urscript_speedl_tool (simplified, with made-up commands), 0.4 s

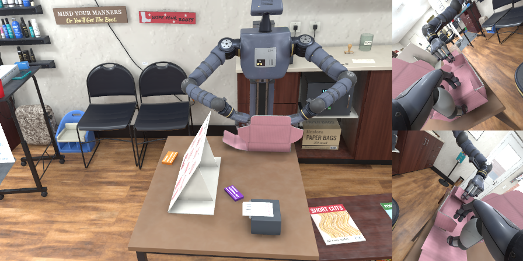R 210 958 1647, 24 97 -2, 96 -24 -12, 43, tips 16 11 125, 23 69 125, 6 69 125, -10 41 66, -22 39 59. L 406 965 1609, -20 98 3, 97 20 -14, 49, tips 15 -14 125, 24 -78 125, 6 -77 124, -10 -41 66, -21 -39 60. Base. Camera 1828, -3 49 87, 100 6 0

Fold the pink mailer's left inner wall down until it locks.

right: speedl(in_tool([0.002, 0.009, -0.048, -0.13, 0.17, 0.63]), a=5)
right: rq_move(175)
right: set_thumb([-0.001, 0.015, -0.003])
right: set_index([0.000, 0.000, 0.000])
right: set_middle([0.000, 0.000, 0.000])
right: set_ring([0.000, 0.000, 0.000])
right: set_little([0.000, 0.000, 0.000])
left: speedl(in_tool([0.000, 0.000, 0.000, 0.00, 0.00, 0.00]), a=5)
left: rq_move(133)
left: set_thumb([-0.001, -0.002, 0.000])
left: set_index([0.000, -0.003, 0.003])
left: set_middle([0.001, -0.004, 0.002])
left: set_ring([0.000, 0.000, 0.000])
left: set_little([0.000, 0.000, 0.000])
set_base([0.000, 0.000, 0.000])
